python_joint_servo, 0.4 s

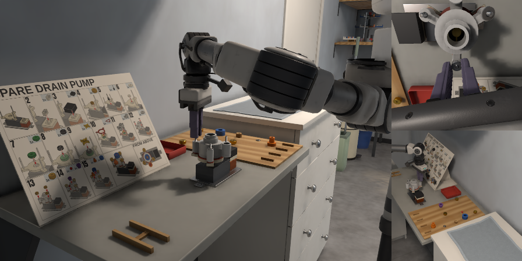R joints -61 103 77 117 73 95 -53, 659 3 124, 1 0 -100, 9 100 0, 16. Torso joints 614. Base. Camera 419 858 363, 26 -93 -26, -96 -27 1
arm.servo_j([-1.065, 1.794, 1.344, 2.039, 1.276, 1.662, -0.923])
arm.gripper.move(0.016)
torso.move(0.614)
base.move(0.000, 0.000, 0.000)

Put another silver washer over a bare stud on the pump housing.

arm.servo_j([-1.066, 1.782, 1.363, 2.050, 1.295, 1.648, -0.926])
arm.gripper.move(0.008)
